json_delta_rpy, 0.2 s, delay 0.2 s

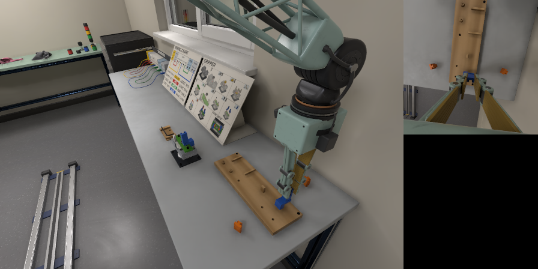R 1043 -132 95, -5 -1 -100, 100 0 -5, 21. Base. Camera 695 -369 557, 32 75 -58, 89 -44 -8

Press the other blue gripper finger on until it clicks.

{"arm": {"position": {"x": 0.0, "y": 0.0, "z": 11.2}, "grip": 0.07}}
